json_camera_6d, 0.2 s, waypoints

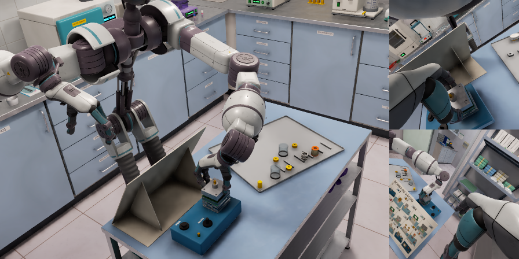R -310 9 1189, 9 84 54, 93 13 -36, 119, tips 21 -14 152, 30 130 154, 6 130 155. L 72 199 1423, 9 85 52, 79 26 -56, 62, tips 21 -16 153, 33 -98 155, 9 -98 154. Base. Camera 1075, -8 -84 -53
{"right": {"position": [-0.310, 0.009, 1.189], "rotation": [0.369, -0.528, 0.765, 0.925, 0.133, -0.355], "gripper": 0.119, "thumb": [0.021, -0.014, 0.152], "index": [0.030, 0.130, 0.154], "middle": [0.006, 0.130, 0.155]}, "left": {"position": [0.072, 0.199, 1.423], "rotation": [0.609, -0.456, 0.649, 0.788, 0.258, -0.559], "gripper": 0.062, "thumb": [0.021, -0.016, 0.153], "index": [0.033, -0.098, 0.155], "middle": [0.009, -0.098, 0.154]}, "base": [0.000, 0.000, 0.000]}

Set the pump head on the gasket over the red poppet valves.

{"right": {"position": [-0.309, 0.009, 1.189], "rotation": [0.369, -0.528, 0.765, 0.925, 0.133, -0.355], "gripper": 0.119, "thumb": [0.021, -0.014, 0.152], "index": [0.030, 0.130, 0.154], "middle": [0.006, 0.130, 0.155]}, "left": {"position": [0.073, 0.203, 1.425], "rotation": [0.609, -0.456, 0.649, 0.788, 0.257, -0.559], "gripper": 0.048, "thumb": [0.022, -0.041, 0.149], "index": [0.033, -0.086, 0.153], "middle": [0.008, -0.086, 0.151]}, "base": [0.000, 0.000, 0.000]}
